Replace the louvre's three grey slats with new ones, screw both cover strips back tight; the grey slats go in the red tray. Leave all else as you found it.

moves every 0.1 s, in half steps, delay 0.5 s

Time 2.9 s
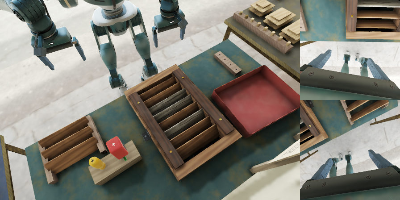C560 R412619366500600500405500468110e354576412 L509638406500600500405500468110e548589469

hold
B503499501
B510496504
B519492507
B529487511
B539484514
B547481517
B553478519
B557476521
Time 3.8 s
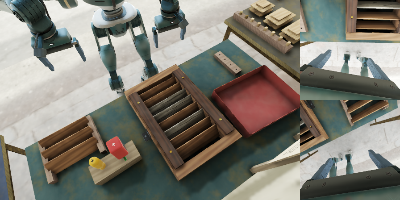C560 R413619362500600499406500467110e354576407 L509638403500600500406500467110e549589466

B560475522
B562475523
B563475524
B562475523
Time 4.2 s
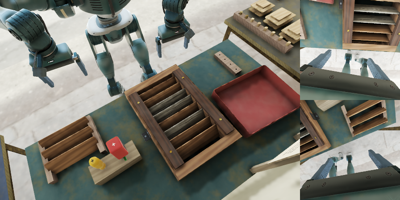C560 R419619340500600499407500462110e358576383 L513638386500600500407500462110e549589451

B559476522
B553478520
B547480518
B540483515
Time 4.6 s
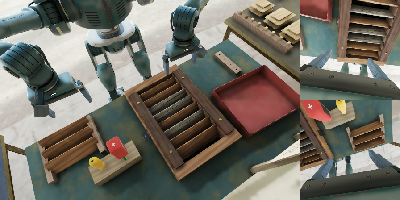C560 R429619312500600500410500456110e365576350 L520638363500600500410500456110e551589431

B532487512
B523491508
B513495505
hold
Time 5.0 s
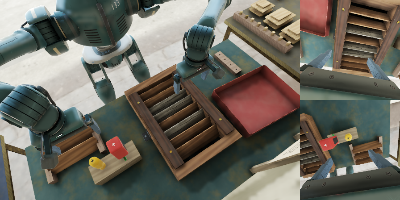C560 R440619286500600500413500451110e373576321 L527638343500600500413500451110e554589413

hold
hold
hold
hold
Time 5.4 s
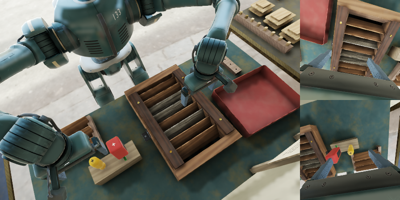C560 R445619275500600500414500448110e378576308 L531638334500600500414500448110e556589405

hold
R504504515490500493465 L517502514500500500460
R509508530477500487500 L538504530500500500460
R510508543471500483500 L558504546500500500460
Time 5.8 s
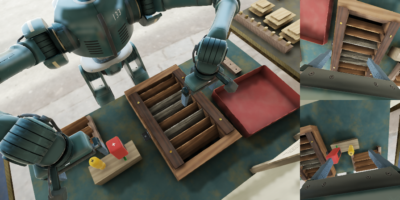C560 R445619275500600500414500448110e378576308 L531638335500600500414500448110e556589406

R511508544469498482500 L570504557500500500460
R511510544470498480500 L577506561500500500467
R513508545469500479500 L578506563
R514510543467500480500 L578506563e513512569
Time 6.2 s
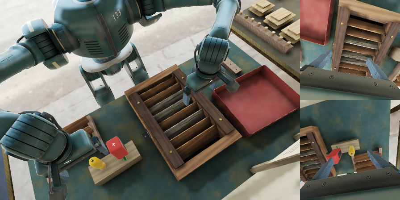C560 R446620278505600492414500448096e373576309 L534638338500600500414500448098e558590409

R514512541469500482500 L578506563e508508566
R513518538469500482500 L581506562501500498500
R513520535469498482500 L578506563
R513522531472498484500e503500499 L577506561
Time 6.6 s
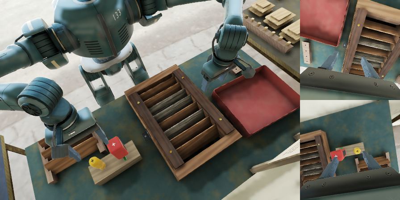C560 R448622288519593469415500448075e363577311 L550640351500600500414499448062e563594425

R510520524477500487500 L572506558
R507512514487500491500 L561506546
L542504531
L520502516
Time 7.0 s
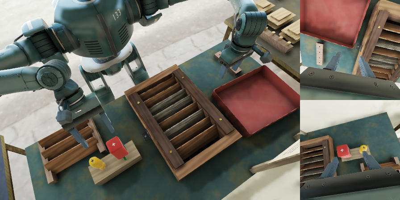C560 R451625296532579448415500447075e359578312 L567641364500600500414500449056e564596439

hold
L500500500
hold
hold
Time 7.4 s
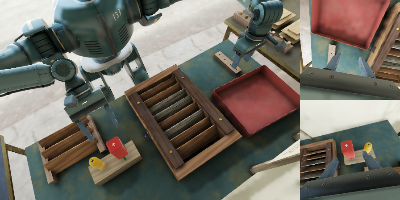C560 R453628299537571440415500447075e360578312 L580642374500600500414500449056e564599447

hold
R511516488500500500485
R522532474
R529544464
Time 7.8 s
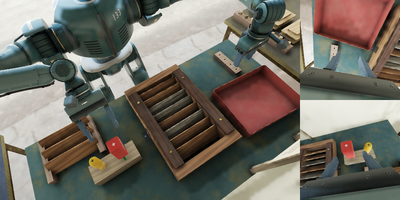C560 R453628299537571440415500447075e360578312 L581642375500600500414500448056e564599448

R529546461499502502500
R526544465
R525542466
R521536469
R515530474
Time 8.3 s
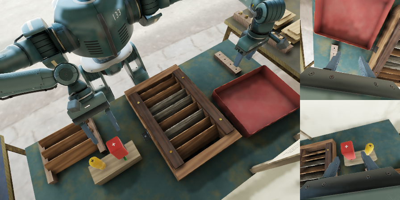C560 R456632296537571440415500447060e364581309 L581642375500600500414500448056e564599447

R507516486
R503506495
hold
R500500500500500500460
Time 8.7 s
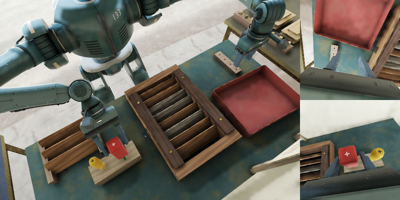C560 R462641288536571440415499448060e371585306 L581642375500600500414500448056e564599447

R500500500500500500460
R499498502500500500460
R499498502500500500460
R500500500500500500460
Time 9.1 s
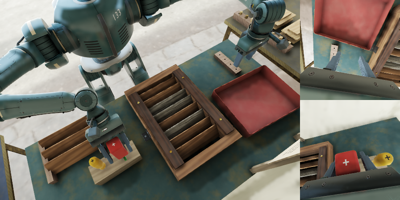C560 R463645285536571440415499448060e372586305 L581642375500600500414500448056e564599447

R500500500500500500490
R500500500500500500490
R500500500500500500490
hold
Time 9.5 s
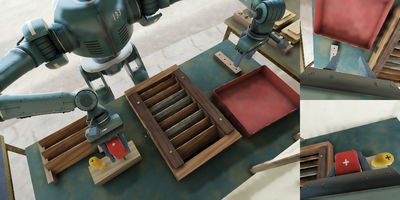C560 R463645286536571440415499448042e372586305 L581642375500600500414500448056e564599447

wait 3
R500480500e498484506
R500458500
R502442501
R502436501
R501436498
R503438499
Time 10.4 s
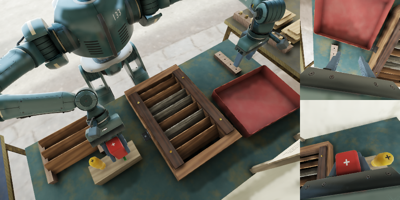C560 R463644285536571440415500448042e372585306 L581642375500600500414500448056e564599447

R510458507
R518476512
R518488510
R510494507
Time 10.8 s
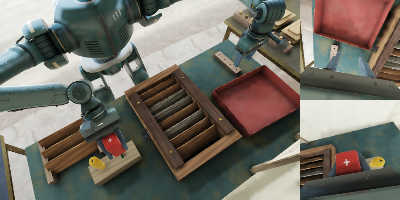C560 R463631286536571440415499448042e370579308 L581642375500600500414500448056e564599447

R504498505
hold
R500498500
hold
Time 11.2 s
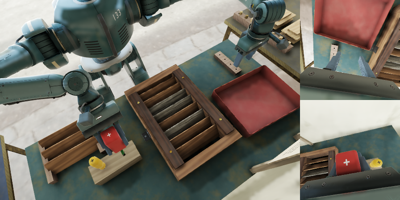C560 R466625287536571440415499448042e372576309 L581642375500600500414500448056e564599447

hold
hold
R507476500500496500500
R519456501500492500500e506480509
R547462502500480500500e519482503
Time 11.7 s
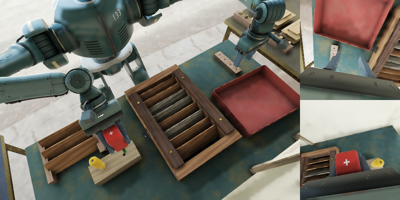C560 R467625288536571440415499448042e373576309 L581642375500600500414500448056e564599447

R573484503500468500500e535496495
R585498502500462500500
R584498504500462500500
R582498504498462499500
R584498504499462497500
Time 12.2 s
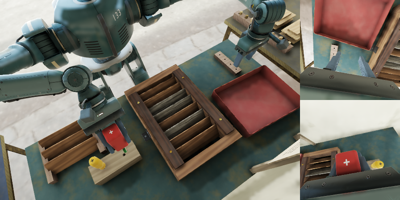C560 R470619288539571442417499444042e375573310 L581642375500600500414500448056e564599447

R587504503501464498500
R587508503500468500500
R570514504500478500500
R547514502500490500500
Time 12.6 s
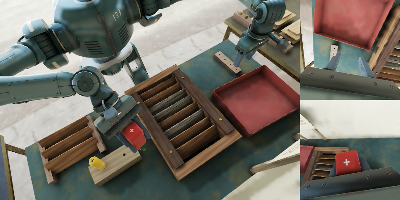C560 R485618288551572453432499426042e382575308 L581642375500600500414500448056e564599447

R525512502500496500500
R512506501
hold
hold
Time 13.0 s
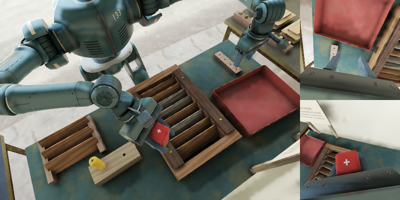C560 R506620289562572469456500410042e397580306 L581642375500600500414500448056e564599447

hold
R500500500
hold
hold
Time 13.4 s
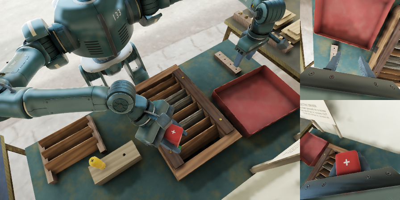C560 R511622289563572471458500409042e400582306 L581642375500600500414500448056e564599447

hold
hold
R499498502
hold
R499496502
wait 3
R496510507e494496501
R493522510498500499500e494500498
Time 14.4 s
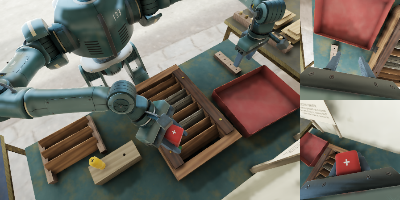C560 R511622289563572471458500409042e400582306 L581642375500600500414500448056e564599447

R498524506e498504499
R504520501
R503522499
R500524500
R498528499
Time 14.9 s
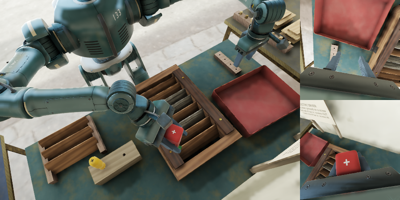C560 R510624290563572471458500409042e400581305 L581642375500600500414500448056e564599447

hold
R501528498
hold
hold
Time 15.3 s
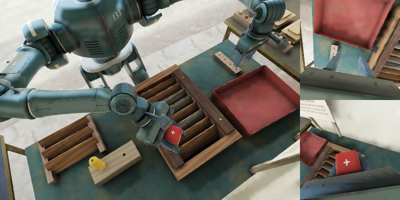C560 R510627291564571470458499409042e400582305 L581642375500600500414500448056e564599447

R501528498
R502526497
R502524497
hold
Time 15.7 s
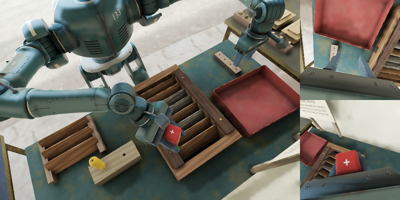C560 R510626291564570470458499409042e400582305 L580642376500600500414500448056e564599447

R501524498
hold
hold
hold
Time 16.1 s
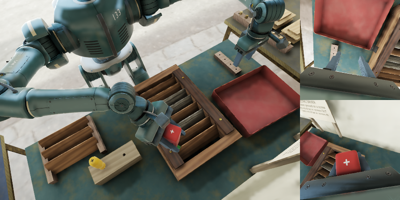C560 R510626291564570470458499409042e400582305 L580642376500600500414500448056e564599447

hold
hold
R502526497
R502526497
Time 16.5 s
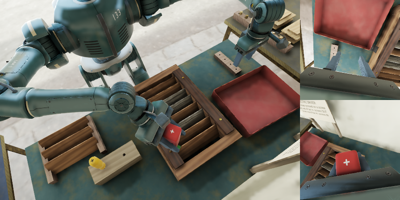C560 R510626291564571470458499409042e400582305 L580642376500600500414500448056e564599447

hold
R501526498
R501526498
R502526497
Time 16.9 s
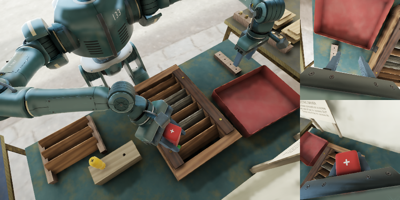C560 R510625291564570470458499409042e400582305 L580642376500600500414500448056e564599447

hold
hold
hold
hold
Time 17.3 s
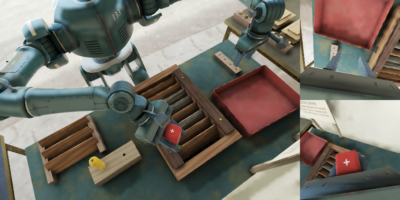C560 R510625291564570470458499409042e400581306 L580642376500600500414500448056e564599447

R501528498
hold
hold
hold
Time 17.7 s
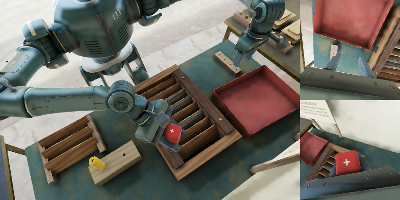C560 R510624291564571470458499409042e400581306 L580642376500600500414500448056e564599447

hold
hold
hold
hold
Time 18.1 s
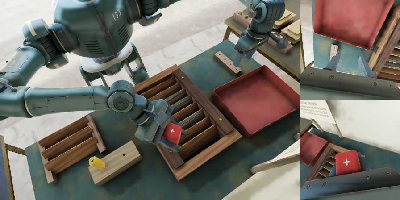C560 R510624291564570470458499409042e400581306 L580642376500600500414500448056e564599447

hold
hold
hold
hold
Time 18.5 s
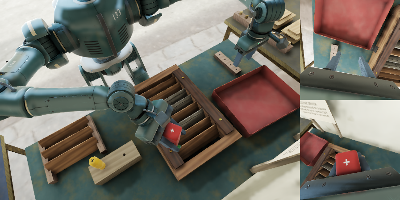C560 R510624291564570470458499409042e400581306 L580642375500600500414500448056e564599447

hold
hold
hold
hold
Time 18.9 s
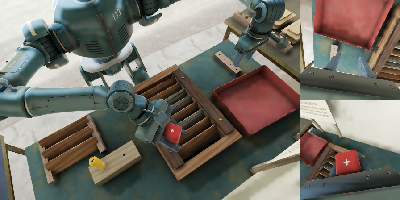C560 R510624291564570470458499409042e400581306 L580642376500600500414500448056e564599447

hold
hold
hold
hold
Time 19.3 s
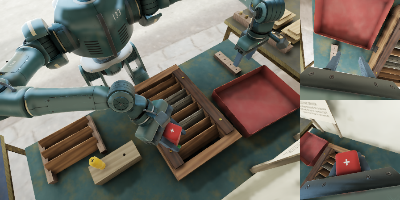C560 R510624291564570470458499409042e400581306 L580642376500600500414500448056e564599447

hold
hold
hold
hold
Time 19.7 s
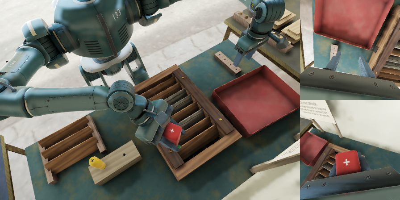C560 R510624291564570470458499409042e400581306 L580642376500600500414500448056e564599447

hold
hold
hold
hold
